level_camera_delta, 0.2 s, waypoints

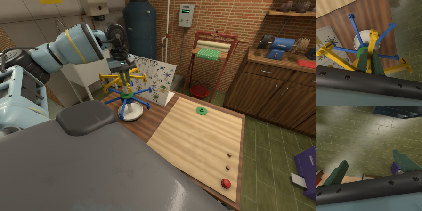R 517 227 -85, 0 100 1, 15 -1 99, 110. L -158 310 491, 1 100 0, -89 1 -46, 11. Base. Head 39 44. Camera 1424, 0 69 72, 100 0 0

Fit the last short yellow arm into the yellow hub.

R500500500 L500501500500500500489 E500500
